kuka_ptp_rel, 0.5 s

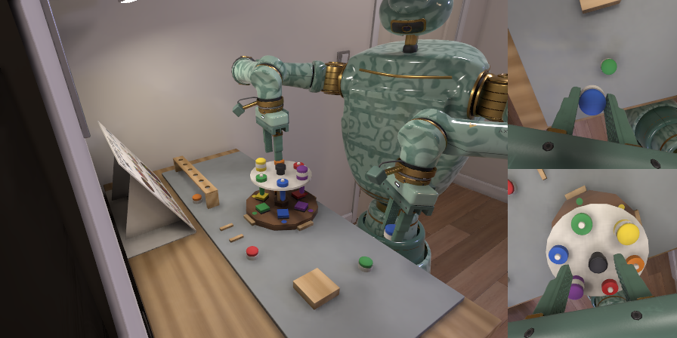R joints 110 41 -90 107 141 -117 127, 462 -173 210, -4 1 -100, -36 -93 0, 53. L joints 101 48 -91 115 116 -99 -121, 474 182 139, 12 -8 -99, -63 -78 -1, 31. Torso joints 285. Base. Camera 1019 376 550, -59 -67 -45, -73 68 -5

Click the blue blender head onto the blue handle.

R: PTP_REL {A1 -4.57, A2 4.61, A3 4.11, A4 -18.92, A5 1.60, A6 -9.94, A7 -21.52}
L: PTP_REL {A1 6.70, A2 -17.01, A3 0.14, A4 -7.41, A5 7.13, A6 -2.67, A7 10.73}
L: GRIP(19.4)
